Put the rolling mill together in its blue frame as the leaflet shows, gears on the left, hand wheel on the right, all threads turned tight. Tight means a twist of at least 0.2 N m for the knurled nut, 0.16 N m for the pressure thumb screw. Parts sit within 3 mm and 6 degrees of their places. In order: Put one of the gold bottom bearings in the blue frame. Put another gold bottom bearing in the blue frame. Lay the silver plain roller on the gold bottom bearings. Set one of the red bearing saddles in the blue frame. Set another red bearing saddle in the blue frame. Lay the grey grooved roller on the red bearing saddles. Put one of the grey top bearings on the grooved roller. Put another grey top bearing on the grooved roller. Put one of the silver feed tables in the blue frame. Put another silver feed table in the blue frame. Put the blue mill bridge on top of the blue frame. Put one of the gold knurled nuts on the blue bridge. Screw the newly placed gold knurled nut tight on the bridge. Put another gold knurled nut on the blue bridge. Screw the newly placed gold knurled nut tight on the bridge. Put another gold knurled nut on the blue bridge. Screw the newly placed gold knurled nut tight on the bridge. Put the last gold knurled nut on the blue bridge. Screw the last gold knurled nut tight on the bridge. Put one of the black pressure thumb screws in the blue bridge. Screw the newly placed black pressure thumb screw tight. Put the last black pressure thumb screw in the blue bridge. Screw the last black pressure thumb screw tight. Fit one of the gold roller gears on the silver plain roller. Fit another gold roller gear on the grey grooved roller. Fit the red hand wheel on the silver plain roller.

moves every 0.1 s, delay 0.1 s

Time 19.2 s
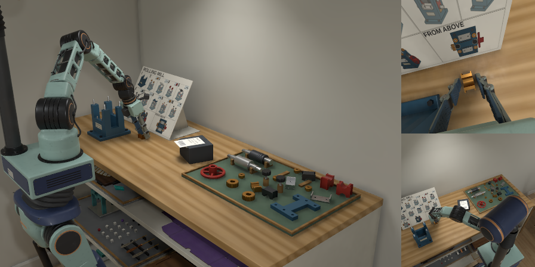C521 R427697772526594523565501424044e378578694

R500500500500500500474
hold
hold
hold
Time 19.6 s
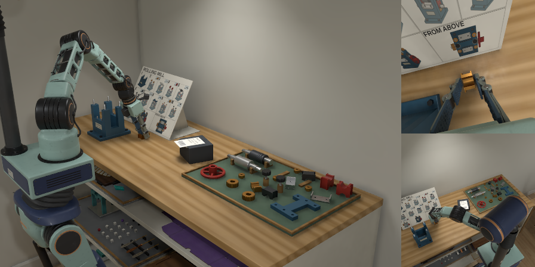C521 R427697772526594523565501424029e378578694

hold
hold
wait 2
R500492500
R500481501
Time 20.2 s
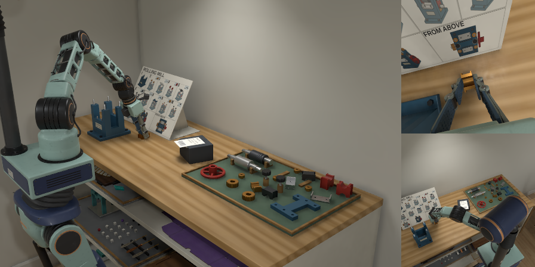C521 R427697772526594523565501424028e378577694

R499464501
R499449501
R494442503
R489441507
